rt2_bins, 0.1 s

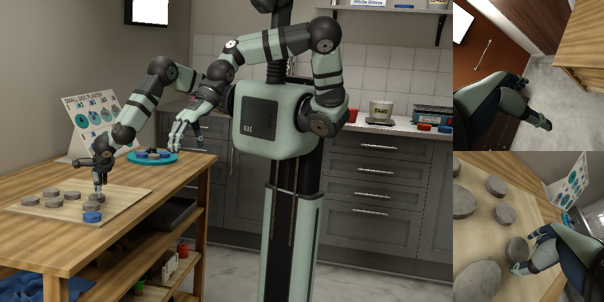R 487 -344 38, -1 -1 -100, -46 -89 1, 43, tips 12 2 104, 12 78 106, 5 36 62, -8 34 55. L 516 85 278, 0 0 -100, -100 0 0, 81, tips 13 10 103, 18 -89 104, 3 -89 105, -11 -90 102. Base. Camera 1334 951 549, -73 -65 -23, -68 73 6

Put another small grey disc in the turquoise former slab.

0 128 128 126 128 128 128 148 128 131 128 128 125 128 128 128 128 128 128 128 128 128 128 128 128 128 0 128 128 128 128 128 128 128 128 128 128 128 128 128 128 128
